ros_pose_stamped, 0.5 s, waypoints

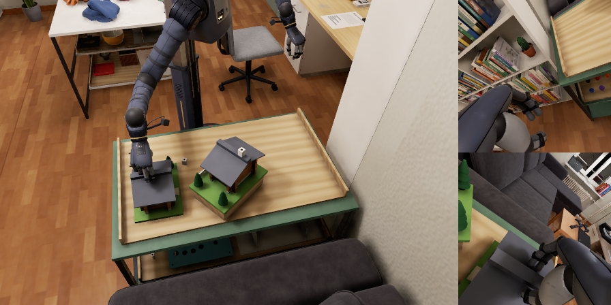R 162 -726 172, 1 0 -100, 58 -81 1, 35, tips 15 21 124, 23 72 125, 6 71 125, -10 41 61, -22 41 54. L 419 220 217, 0 0 -100, -86 51 0, 24, tips 15 -27 124, 24 -66 125, 6 -66 125, -10 -40 66, -21 -39 60. Base. Camera 761 -1305 1144, -28 61 -74, 91 42 -1
right_pose: {position: {x: 0.1616, y: -0.7260, z: 0.1720}, orientation: {x: 0.953, y: 0.304, z: 0.005, w: 0.002}}
right_gripper: {position: 0.0352}
right_thumb: {thumb_x: 0.0150, thumb_y: 0.0213, thumb_z: 0.1243}
right_index: {index_x: 0.0235, index_y: 0.0716, index_z: 0.1252}
right_middle: {middle_x: 0.0057, middle_y: 0.0714, middle_z: 0.1254}
right_ring: {ring_x: -0.0096, ring_y: 0.0407, ring_z: 0.0606}
right_little: {little_x: -0.0219, little_y: 0.0409, little_z: 0.0539}
left_pose: {position: {x: 0.4189, y: 0.2200, z: 0.2169}, orientation: {x: -0.495, y: 0.869, z: 0.000, w: 0.000}}
left_gripper: {position: 0.0239}
left_thumb: {thumb_x: 0.0147, thumb_y: -0.0272, thumb_z: 0.1242}
left_index: {index_x: 0.0238, index_y: -0.0661, index_z: 0.1251}
left_middle: {middle_x: 0.0062, middle_y: -0.0660, middle_z: 0.1251}
left_ring: {ring_x: -0.0096, ring_y: -0.0399, ring_z: 0.0660}
left_little: {little_x: -0.0214, little_y: -0.0393, little_z: 0.0596}
base: {forward: 0.0000, left: 0.0000, turn_left: 0.000}

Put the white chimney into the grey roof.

right_pose: {position: {x: 0.1689, y: -0.7061, z: 0.2020}, orientation: {x: 0.953, y: 0.304, z: 0.005, w: 0.002}}
right_gripper: {position: 0.0332}
right_thumb: {thumb_x: 0.0150, thumb_y: 0.0223, thumb_z: 0.1243}
right_index: {index_x: 0.0235, index_y: 0.0706, index_z: 0.1252}
right_middle: {middle_x: 0.0067, middle_y: 0.0704, middle_z: 0.1254}
right_ring: {ring_x: -0.0097, ring_y: 0.0405, ring_z: 0.0658}
right_little: {little_x: -0.0206, little_y: 0.0385, little_z: 0.0590}
left_pose: {position: {x: 0.4181, y: 0.2195, z: 0.2169}, orientation: {x: -0.495, y: 0.869, z: 0.000, w: 0.001}}
left_gripper: {position: 0.0240}
left_thumb: {thumb_x: 0.0148, thumb_y: -0.0275, thumb_z: 0.1242}
left_ring: {ring_x: -0.0097, ring_y: -0.0399, ring_z: 0.0658}
left_little: {little_x: -0.0209, little_y: -0.0395, little_z: 0.0590}
base: {forward: 0.0001, left: -0.0002, turn_left: 0.000}
